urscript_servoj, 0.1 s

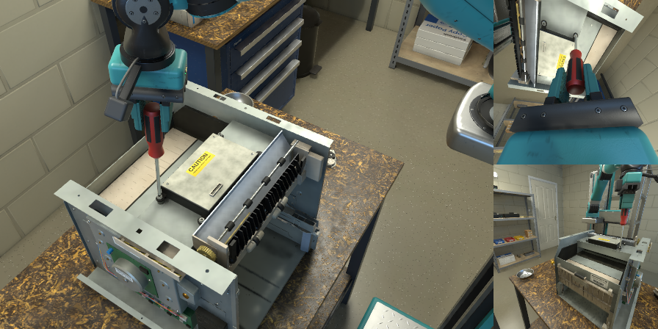R joints -43 47 55 0 73 -79, 672 317 495, 6 6 -100, 84 53 8, 27. Torso joints 904. Camera 278 664 941, 38 -57 -73, -83 -55 0
servoj([-0.7569, 0.8233, 0.9683, 0.0013, 1.2681, -1.3766])
rq_move(183)
set_torso([0.904])

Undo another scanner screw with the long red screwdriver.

servoj([-0.7573, 0.8307, 0.9605, 0.0050, 1.2668, -1.9052])
rq_move(209)
